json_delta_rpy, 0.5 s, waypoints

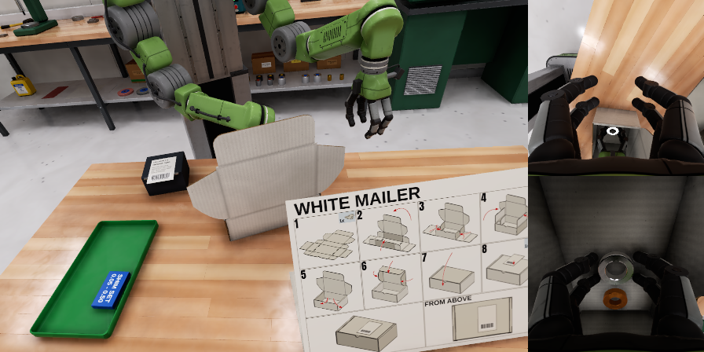R 430 -13 18, 0 0 -100, -100 9 0, 49, tips 18 -32 146, 18 32 147, -18 34 146, -18 -33 147. L 439 284 171, -1 0 -100, 100 0 -1, 52, tips 19 34 147, 18 -34 146, -18 -34 146, -18 34 147. Base. Camera 999 -190 601, -74 23 -63, 38 92 -10

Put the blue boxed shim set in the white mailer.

{"right": {"position": {"x": -1.5, "y": -13.6, "z": 88.0}, "rotation": {"roll": 0.0, "pitch": -0.1, "yaw": -0.8}, "grip": 0.45, "thumb": {"thumb_x": 0.0, "thumb_y": -6.5, "thumb_z": 0.0}, "index": {"index_x": 0.0, "index_y": 6.5, "index_z": -0.7}, "middle": {"middle_x": 0.0, "middle_y": 5.0, "middle_z": 0.0}, "ring": {"ring_x": 0.0, "ring_y": -5.4, "ring_z": -0.8}}, "left": {"position": {"x": 0.2, "y": -0.1, "z": 0.0}, "grip": 0.42, "thumb": {"thumb_x": 0.0, "thumb_y": 0.7, "thumb_z": 0.0}, "index": {"index_x": 0.0, "index_y": -0.3, "index_z": 0.0}, "middle": {"middle_x": 0.0, "middle_y": -0.3, "middle_z": 0.0}, "ring": {"ring_x": 0.0, "ring_y": 0.9, "ring_z": 0.0}}, "base": {"forward": 0.0, "left": 0.2, "turn_left": 0.0}}
